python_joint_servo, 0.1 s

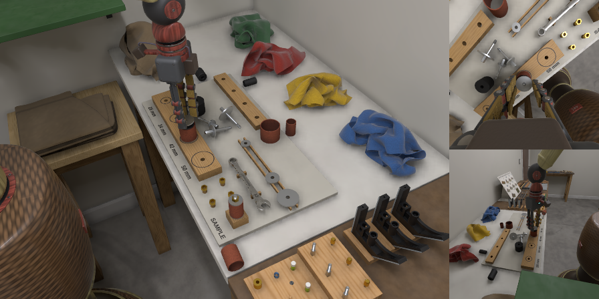R joints -7 13 22 111 0 34 47, 510 57 108, 0 0 -100, -65 -76 0, 38. Torso joints 247. Base. Camera 310 -681 705, 27 67 -69, 90 -43 -7
arm.servo_j([-0.117, 0.229, 0.375, 1.944, -0.003, 0.586, 0.824])
arm.gripper.move(0.038)
torso.move(0.247)
base.move(0.000, 0.000, 0.000)

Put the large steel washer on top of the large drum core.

arm.servo_j([-0.118, 0.238, 0.381, 1.940, -0.003, 0.576, 0.824])
arm.gripper.move(0.033)
